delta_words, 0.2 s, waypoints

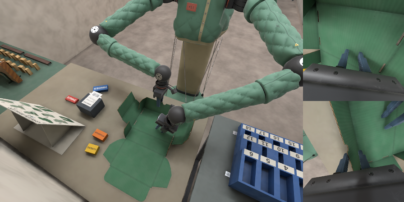R 25 716 569, -8 98 -17, -43 -19 -88, 31. L 23 760 413, -36 92 17, 82 40 -40, 29. Base. Camera 781, -3 77 63, 100 3 0

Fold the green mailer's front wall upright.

R left 6 down 14 near 18 tipaway 1 ccw 1 tipright 12 close 1 L down 9 away 3 tipaway 0 open 1 B500500500
